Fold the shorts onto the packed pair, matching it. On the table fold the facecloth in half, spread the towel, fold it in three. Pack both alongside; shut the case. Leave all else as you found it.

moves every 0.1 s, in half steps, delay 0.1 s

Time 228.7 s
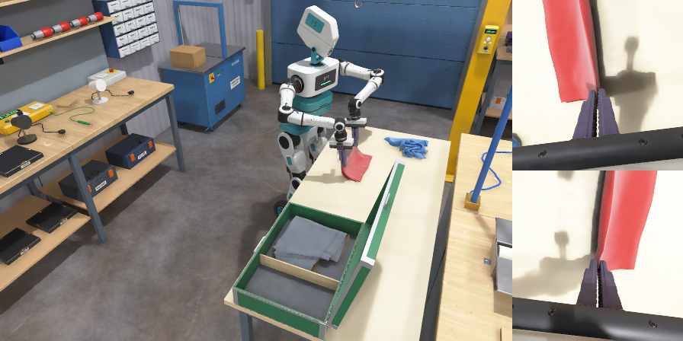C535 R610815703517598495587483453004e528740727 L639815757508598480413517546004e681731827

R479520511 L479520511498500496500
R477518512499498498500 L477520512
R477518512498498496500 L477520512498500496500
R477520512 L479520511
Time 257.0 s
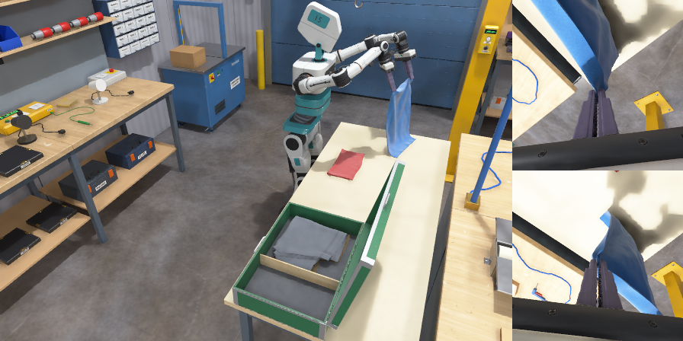C535 R688728764535592481504519598004e605695741 L727727808536591480458535584004e684693889

R502452495 L484452509496488502500
R502452495 L482454509495488504500
R504452494 L482454509495486504500
R504452494 L484452509494486502500
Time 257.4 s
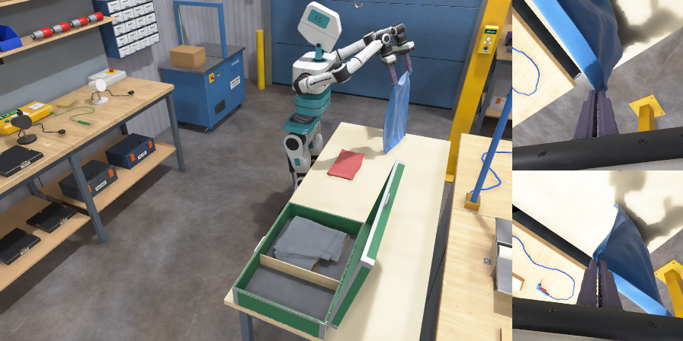C535 R689717763536591481504519598004e605690745 L724717810536591481450536578004e681689888

R504454494 L485452511496488502500
R502454495 L484452509494488502500
R504452494 L484454509494488502500
R504454494 L485456511496488502500
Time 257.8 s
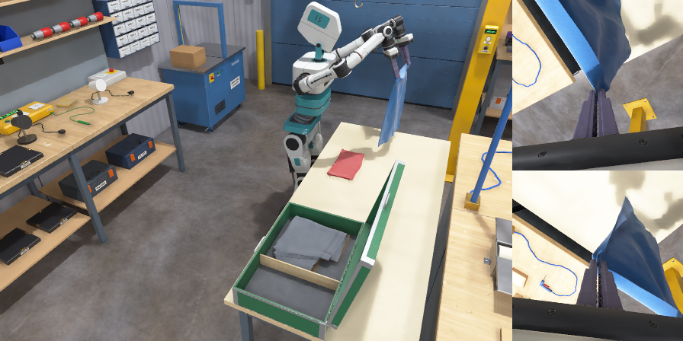C535 R689707762536591481504519598004e606685750 L720707812536591480442538572004e678684887

R501472497 L492472506
L496490502
R501500497
L502500499498498501500
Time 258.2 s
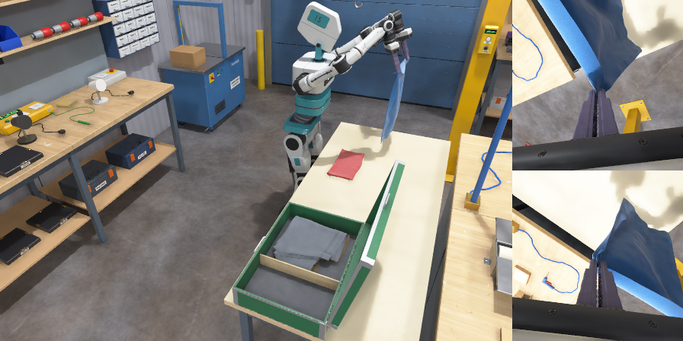C535 R690701761536591480504519598004e607682754 L718700814536591481438539568004e675681886

hold
hold
hold
hold
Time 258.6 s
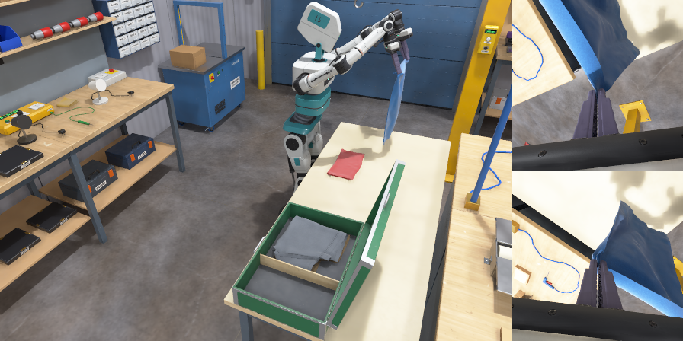C535 R690701761536591480504519598004e607682754 L718700814536591480438539568004e675681887

hold
hold
hold
hold
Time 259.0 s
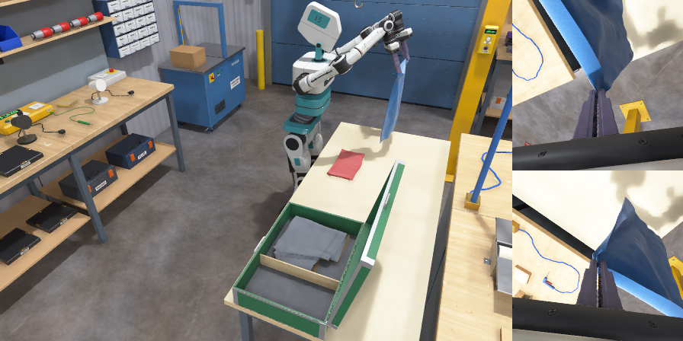C535 R690701761536591480504519598004e607682754 L718701814536591481438539568004e675681887

hold
hold
hold
hold
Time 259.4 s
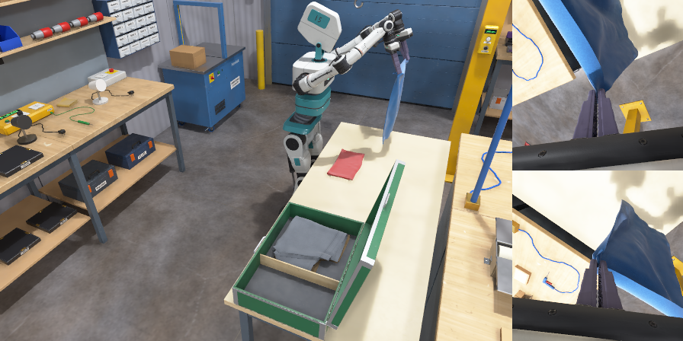C535 R690701761536591480504519598004e607682754 L718701814536591481438539568004e675681887

hold
hold
hold
hold
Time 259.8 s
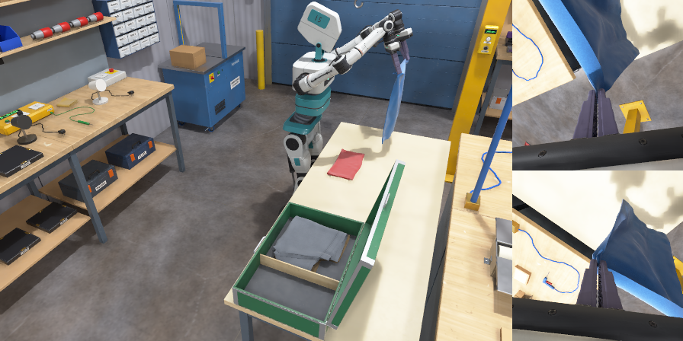C535 R690701761536591480504519598004e607682754 L718701814536591481438539568004e675681887

hold
hold
hold
hold
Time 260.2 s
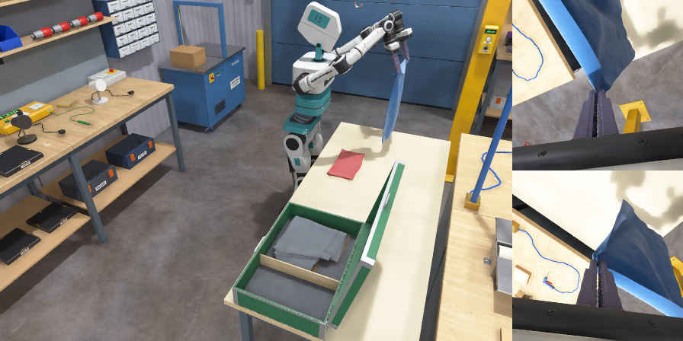C535 R690701761536591480504519598004e607682754 L718701814536591481438539568004e675681887

hold
hold
hold
hold
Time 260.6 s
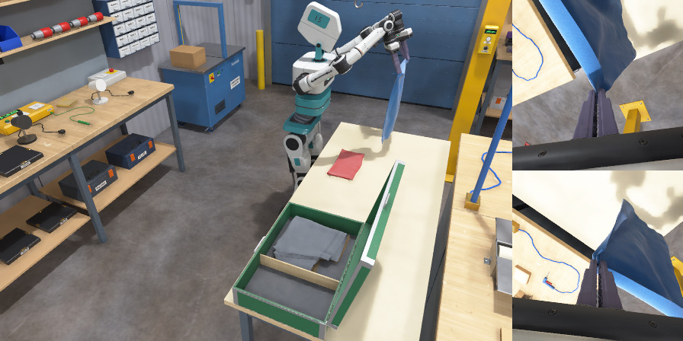C535 R690701761536591480504519598004e607682754 L718701814536591481438539568004e675681887

hold
hold
hold
hold
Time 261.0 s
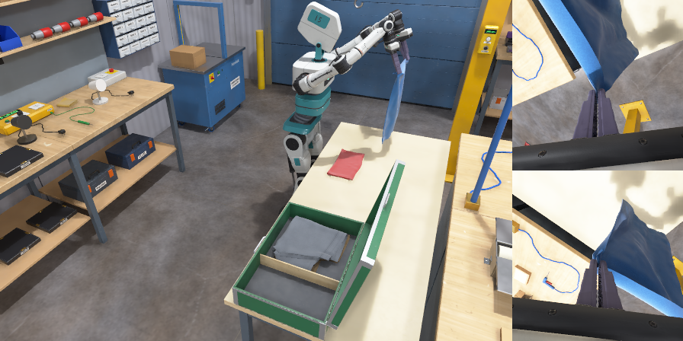C535 R690701761536591480504519598004e607682754 L718701814536591481438539568004e675681887

hold
hold
hold
hold
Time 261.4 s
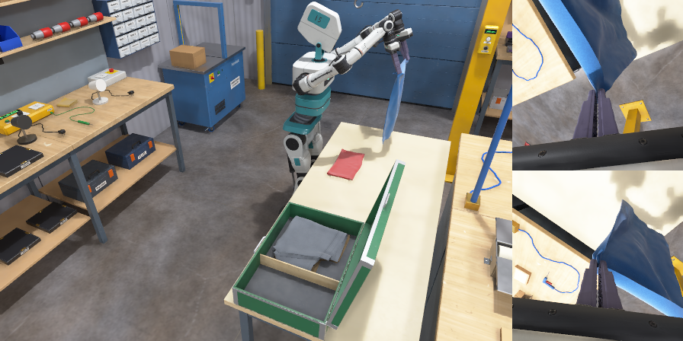C535 R690701761536591480504519598004e607682754 L718701814536591481438539568004e675681887

hold
hold
hold
hold
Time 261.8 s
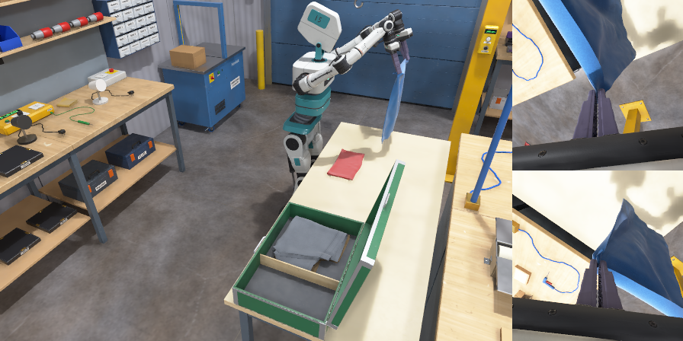C535 R690701761536591480504519598004e607682754 L718701814536591481438539568004e675681887

hold
hold
hold
hold
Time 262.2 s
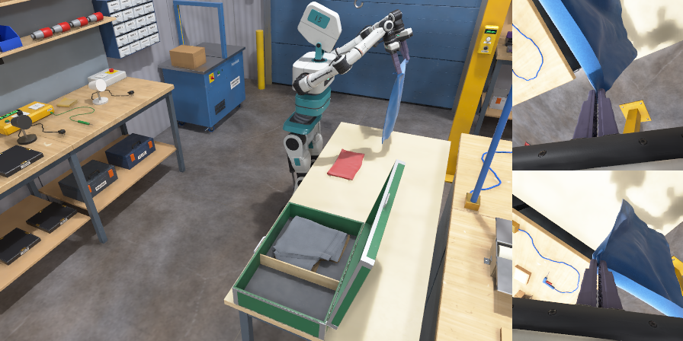C535 R690701761536591480504519598004e607682754 L718701814536591481438539568004e675681887

hold
R514500492498500496500 L513500495498500496500
R528500484496502491500 L527500487496500491500
R534502482497504488500 L534502484494500490500
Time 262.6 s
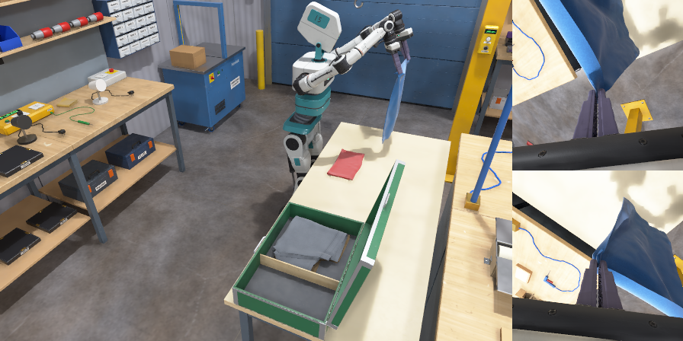C535 R692701760538590480505520598004e607682754 L720700813538590480439541568004e675681886

R532502483497504488500 L534502482494500490500
R532500483497504488500 L533500484494500490500
R532500483495506487500 L532500483493500488500
R532500483495506487500 L533500484493498488500
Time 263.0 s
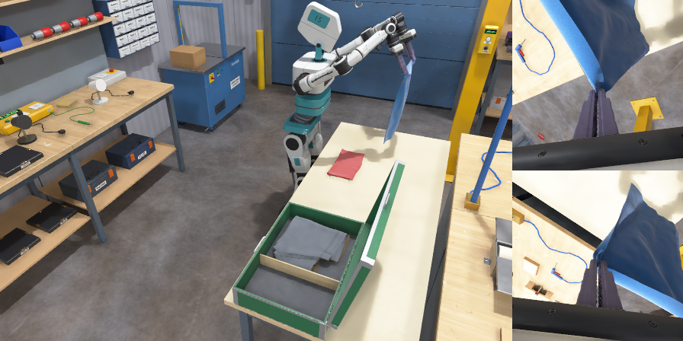C535 R699701756545586477510521597004e608684754 L727701809544586476442548566004e676682885

R532500483497504486500 L533500484494498490500
R532500483497504488500 L533498484494500490500
R531500481497504488500 L532500483493500488500
R532500483497504488500 L533500484495500487500
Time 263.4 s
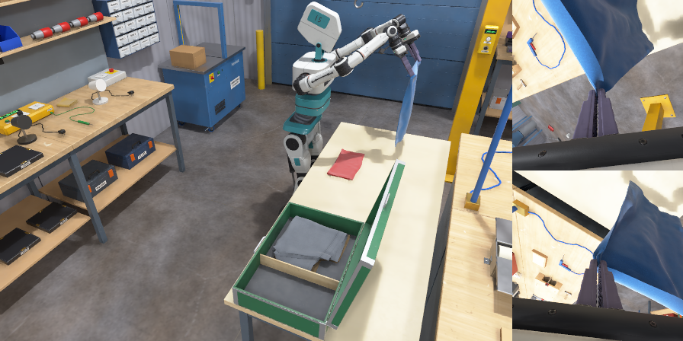C535 R706701752551582473515522596004e609685753 L734701805551582473446555564004e677684885

R530498483497504486500 L533498484495500489500
R530498483495506487500 L532498483494500490500
R532500483497506488500 L532500483493500488500
R533502484497504488500 L535502485494500490500
